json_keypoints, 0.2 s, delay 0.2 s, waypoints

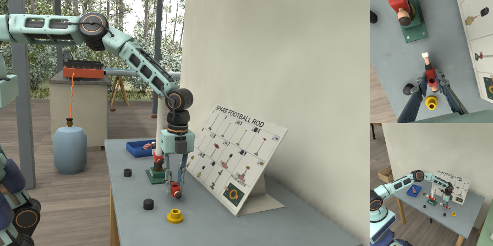R 599 -311 45, 1 0 -100, 100 -3 1, 24. Base. Camera 312 -1081 453, 36 90 -23, 93 -35 7
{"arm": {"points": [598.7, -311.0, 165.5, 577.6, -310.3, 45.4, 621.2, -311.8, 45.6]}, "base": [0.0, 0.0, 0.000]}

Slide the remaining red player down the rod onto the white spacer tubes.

{"arm": {"points": [599.6, -312.3, 216.9, 583.3, -310.4, 96.9, 615.9, -311.6, 96.9]}, "base": [0.2, 0.2, 0.000]}
